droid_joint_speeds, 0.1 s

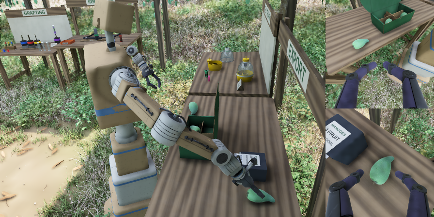R joints 60 75 -97 70 -19 9 174, 440 -585 74, 56 8 -82, 14 -99 0, 75, tips 0 -47 146, 0 45 147. L joints -31 64 31 120 -67 13 133, 288 341 183, 33 -64 -69, -88 -47 0, 14, tips 0 15 146, 0 -15 147. Torso joints 584. Base. Camera -63 -1249 921, 20 85 -49, 96 -28 -9

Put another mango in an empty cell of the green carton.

[-0.66, -0.37, 0.78, -0.55, -0.11, 0.09, -0.28, 0.37, 0.000, 0.000, 0.000, 0.000, 0.000, 0.000, -0.01, 0.00, 0.02, 0.01, -0.01, 0.00, 0.00, 0.89, 0.000, 0.000, 0.000, 0.000, 0.000, 0.000, -0.002, 0.000, 0.000, 0.00]
